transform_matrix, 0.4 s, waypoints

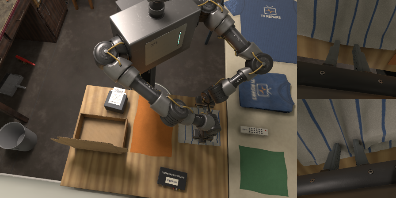R 532 32 15, 0 0 -100, 64 77 0, 28. L 384 150 57, 0 0 -100, -64 -77 0, 28. Base. Camera 592 -382 1295, -32 21 -92, 53 85 1
right matrix: -0.769 0.639 -0.003 0.532 0.639 0.769 0.000 0.032 0.002 -0.002 -1.000 0.015; gripper: 0.028
left matrix: 0.768 -0.640 0.001 0.384 -0.640 -0.768 -0.001 0.150 0.002 0.000 -1.000 0.057; gripper: 0.028
base: 0.000 0.000 0.000

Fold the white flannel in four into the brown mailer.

right matrix: -0.770 0.635 -0.061 0.537 0.633 0.772 0.051 0.027 0.080 0.000 -0.997 0.036
